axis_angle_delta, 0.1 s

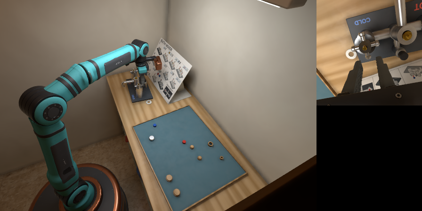R 725 152 144, 0 0 -100, 44 90 0, 27. Camera 214 -563 825, 46 51 -73, 74 -67 0

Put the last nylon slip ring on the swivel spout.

position: -0.2 -1.3 0.3; rotation: 0.00 0.00 -1.00 13.0; gripper: 2.7
